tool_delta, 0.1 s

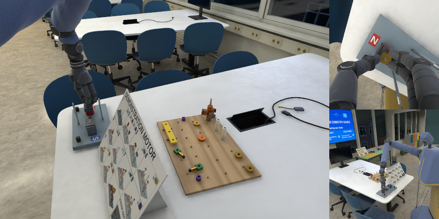R -380 553 899, 0 100 1, 76 0 -65, 16, tips 0 -19 176, 15 20 177, -15 19 178. Base. Camera 650, 0 56 83, 100 1 0

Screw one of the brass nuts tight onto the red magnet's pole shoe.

R501501499500500549485t500521490i500483493m500481492 B500500500
